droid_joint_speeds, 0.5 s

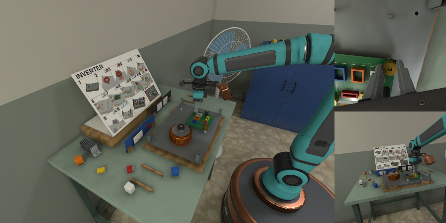R joints -26 -6 114 0 72 166, 525 228 888, 0 0 -100, 64 -77 0, 22. Base. Camera 77 818 1385, 62 -53 -58, -66 -75 -1

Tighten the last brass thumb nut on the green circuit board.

[0.00, 0.00, 0.00, 0.00, 0.00, -1.34, 0.66, 0.000, 0.000, 0.000]
